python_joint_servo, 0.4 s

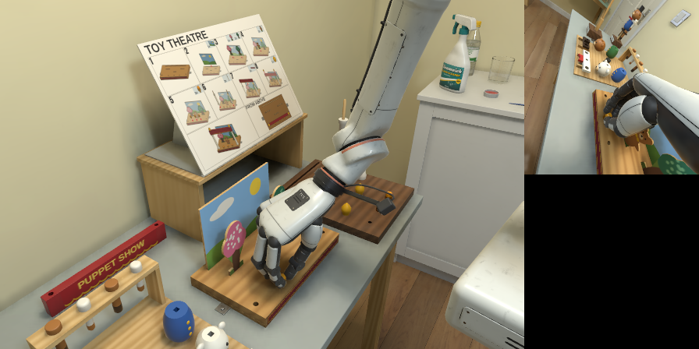R joints -6 34 131 -66 -43 27, 481 187 30, 10 6 -99, 33 94 9, 3, tips 21 54 175, 33 79 177, 8 78 177, -15 61 79, -31 59 72. Torso joints 576. Base. Camera 73 630 610, 62 -60 -50, -70 -71 -2
arm.servo_j([-0.102, 0.590, 2.291, -1.149, -0.748, 0.466])
arm.gripper.move(0.003)
arm.move_thumb(0.021, 0.054, 0.175)
arm.move_index(0.033, 0.079, 0.177)
arm.move_middle(0.008, 0.078, 0.177)
arm.move_ring(-0.015, 0.061, 0.079)
arm.move_little(-0.031, 0.059, 0.072)
torso.move(0.576)
base.move(0.000, 0.000, 0.000)

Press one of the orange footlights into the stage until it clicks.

arm.servo_j([-0.102, 0.586, 2.290, -1.157, -0.748, 0.475])
arm.gripper.move(0.004)
arm.move_thumb(0.021, 0.053, 0.176)
arm.move_index(0.034, 0.081, 0.177)
arm.move_middle(0.008, 0.079, 0.177)
arm.move_ring(-0.015, 0.062, 0.079)
arm.move_little(-0.030, 0.059, 0.073)
